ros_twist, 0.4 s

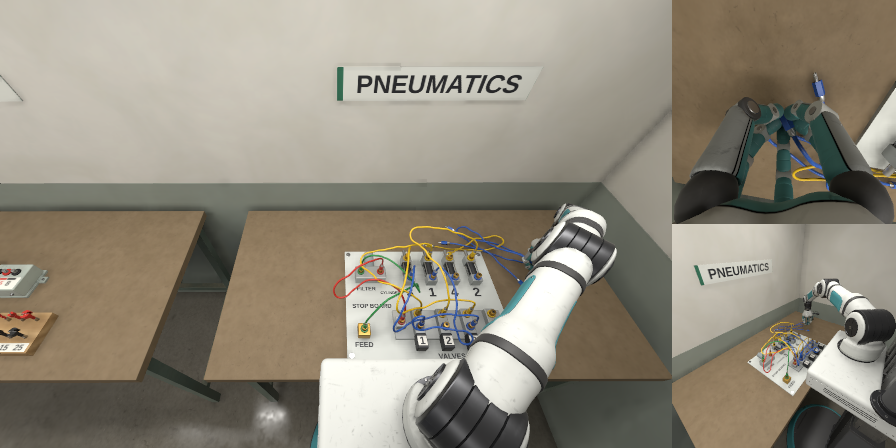R 542 -535 62, -8 -9 -99, 68 72 -12, 16, tips 0 -15 146, 12 -3 145, 11 13 145, -10 12 145, -10 -3 146. Base. Camera 20 183 934, 64 0 -77, 0 -100 0

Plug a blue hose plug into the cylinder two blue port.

twist: {linear: {x: 0.000, y: 0.000, z: 0.025}, angular: {x: 0.00, y: 0.00, z: 0.00}}
gripper: {position: 0.001}
thumb: {thumb_x: 0.000, thumb_y: 0.000, thumb_z: 0.000}
index: {index_x: 0.000, index_y: 0.000, index_z: 0.000}
middle: {middle_x: -0.002, middle_y: 0.002, middle_z: 0.002}
ring: {ring_x: 0.003, ring_y: 0.002, ring_z: 0.001}
little: {little_x: 0.000, little_y: 0.000, little_z: 0.000}
cmd_vel: {linear: {x: 0.000, y: 0.000}, angular: {z: 0.000}}
